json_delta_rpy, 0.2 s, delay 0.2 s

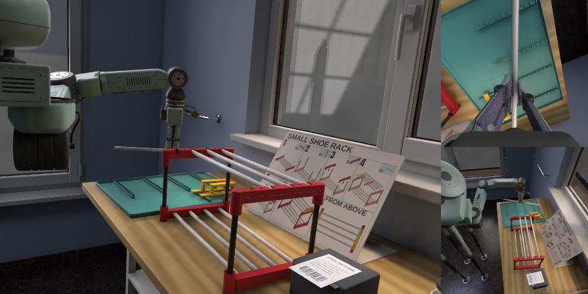R 679 255 962, 3 11 -99, 40 91 11, 10. Base. Camera 94 -875 1200, 57 81 -18, 82 -56 7

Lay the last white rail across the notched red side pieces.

{"arm": {"position": {"x": -3.7, "y": -39.3, "z": 25.2}, "rotation": {"roll": -0.6, "pitch": 0.8, "yaw": -6.5}, "grip": 0.00}}
